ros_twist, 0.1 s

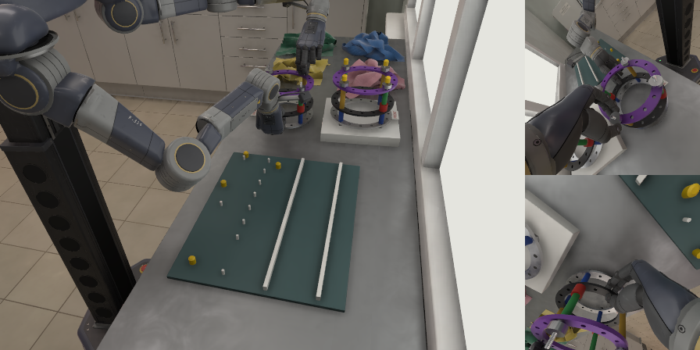R 496 212 52, 12 94 -31, -3 -31 -95, 0, tips 15 39 123, 23 54 125, 6 53 126, -10 43 56, -22 42 51. L 567 348 141, 1 0 -100, 30 95 1, 20, tips 14 -29 124, 25 -64 127, 6 -63 126, -10 -42 59, -21 -41 53. Base. Camera 548 -822 641, -9 78 -62, 100 8 -4

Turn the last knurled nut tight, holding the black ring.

right_twist: {linear: {x: 0.000, y: 0.000, z: 0.000}, angular: {x: 0.00, y: 0.00, z: 0.00}}
right_gripper: {position: 0.000}
right_thumb: {thumb_x: 0.000, thumb_y: 0.000, thumb_z: 0.000}
right_index: {index_x: 0.000, index_y: 0.000, index_z: 0.000}
right_middle: {middle_x: 0.000, middle_y: 0.000, middle_z: 0.000}
right_ring: {ring_x: 0.000, ring_y: 0.000, ring_z: 0.000}
right_little: {little_x: 0.000, little_y: 0.000, little_z: 0.000}
left_twist: {linear: {x: 0.000, y: -0.001, z: 0.025}, angular: {x: 0.00, y: -0.02, z: 0.47}}
left_gripper: {position: 0.024}
left_thumb: {thumb_x: 0.000, thumb_y: 0.014, thumb_z: 0.002}
left_index: {index_x: -0.001, index_y: -0.016, index_z: 0.002}
left_middle: {middle_x: 0.000, middle_y: -0.014, middle_z: 0.002}
left_ring: {ring_x: 0.000, ring_y: 0.000, ring_z: 0.000}
left_little: {little_x: 0.000, little_y: 0.000, little_z: 0.000}
cmd_vel: {linear: {x: 0.000, y: 0.000}, angular: {z: 0.00}}
